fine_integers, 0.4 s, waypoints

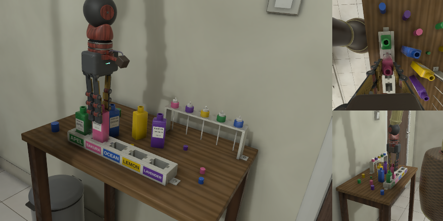R 475 -37 119, 0 0 -100, 96 27 0, 29. Base. Camera 110 -671 433, 65 66 -38, 73 -68 9
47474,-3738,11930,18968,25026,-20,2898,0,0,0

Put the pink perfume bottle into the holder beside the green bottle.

46884,-3712,8054,18968,25016,-11,1907,-5,1,0
